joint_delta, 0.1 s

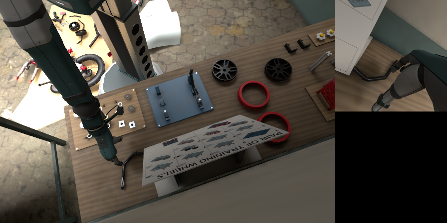R joints -49 68 89 -15 13, 447 486 60, -9 11 -99, 78 63 0, 56, tips 15 -4 125, 15 91 124, 6 44 75. Torso joints 820. Base. Camera 417 752 825, -25 -25 -94, -55 83 -7

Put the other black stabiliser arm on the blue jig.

R492521482492526488t500507500i501489486m500500500 B500500500
